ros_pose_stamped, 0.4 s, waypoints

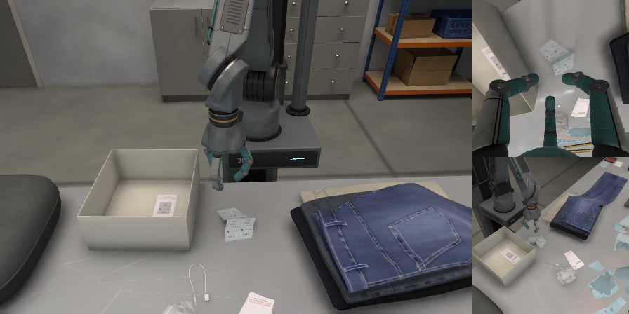R 440 -113 153, 0 -1 -100, 79 61 -1, 44, tips 0 -29 147, 26 15 146, -26 15 146. Camera 1075 -115 664, -81 4 -58, 4 100 0
pose: {position: {x: 0.4397, y: -0.1134, z: 0.1533}, orientation: {x: 0.439, y: 0.898, z: -0.005, w: 0.000}}
gripper: {position: 0.0435}
thumb: {thumb_x: 0.0000, thumb_y: -0.0295, thumb_z: 0.1466}
index: {index_x: 0.0259, index_y: 0.0145, index_z: 0.1461}
middle: {middle_x: -0.0261, middle_y: 0.0151, middle_z: 0.1461}

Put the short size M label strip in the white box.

pose: {position: {x: 0.4520, y: -0.0742, z: 0.0727}, orientation: {x: 0.600, y: 0.800, z: 0.001, w: 0.000}}
gripper: {position: 0.0440}
thumb: {thumb_x: 0.0000, thumb_y: -0.0295, thumb_z: 0.1465}
index: {index_x: 0.0262, index_y: 0.0146, index_z: 0.1462}
middle: {middle_x: -0.0263, middle_y: 0.0154, middle_z: 0.1462}
